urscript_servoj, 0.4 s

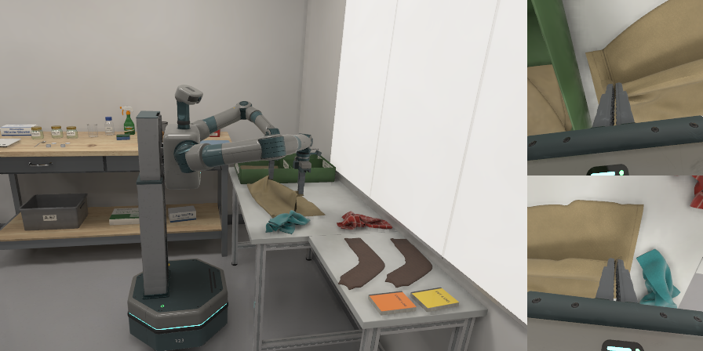R joints 111 40 -109 98 105 -82 55, 624 -233 899, 0 0 -100, 0 -100 0, 5. L joints 112 31 -114 111 103 -72 74, 556 132 855, 0 -1 -100, 0 -100 1, 5. Torso joints 565. Base. Camera 65 -1869 1536, 21 93 -31, 98 -20 4
servoj([1.9340, 0.6931, -1.9036, 1.7124, 1.8303, -1.4349, 0.9566]) # right
rq_move(245) # right
servoj([1.9511, 0.5426, -1.9890, 1.9342, 1.8038, -1.2561, 1.2922]) # left
rq_move(245) # left
set_torso([0.565])
set_base([0.000, 0.000, 0.0000])

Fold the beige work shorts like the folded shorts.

servoj([1.8253, 0.6084, -1.9091, 1.5048, 1.7861, -1.3934, 0.8429]) # right
rq_move(255) # right
servoj([1.8935, 0.5167, -1.9987, 1.8273, 1.7798, -1.2497, 1.2199]) # left
rq_move(255) # left
set_base([0.000, 0.000, -0.0001])
